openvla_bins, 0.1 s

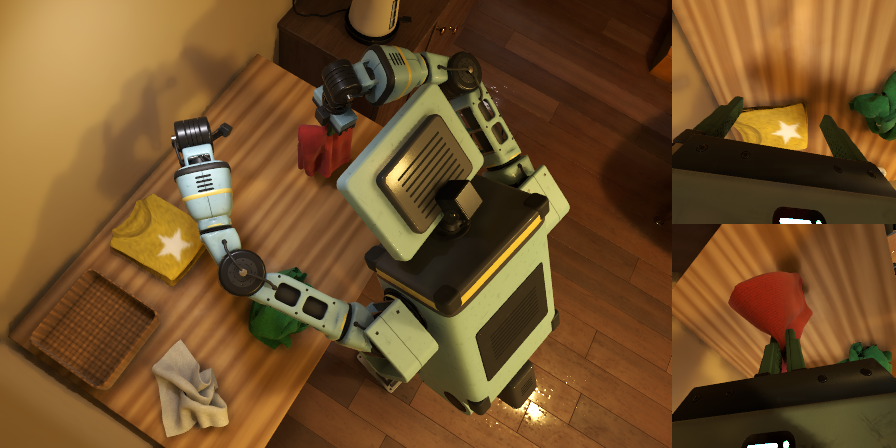R -17 -237 1343, -14 31 94, 57 80 -18, 8. L -322 -110 1333, -10 37 92, 59 77 -25, 108. Base. Camera 1412, 10 -37 -92

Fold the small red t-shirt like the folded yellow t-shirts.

128 128 128 128 128 128 13 128 128 128 128 128 128 250 135 140 139
